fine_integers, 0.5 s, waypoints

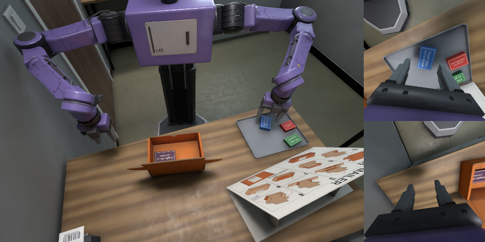R 477 -273 976, 0 0 -100, -9 100 0, 50. L 370 395 908, 0 0 -100, 33 94 0, 68. Base. Camera 839 37 1579, -57 -2 -82, 3 100 -5
47678,-27320,97552,-1380,31352,8,5016,37039,39485,90753,-5330,-30938,41,6821,0,0,0

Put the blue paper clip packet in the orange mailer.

47668,-27306,97563,-1381,31349,9,5016,36993,39974,88016,-5460,-30909,35,5821,-5,0,0
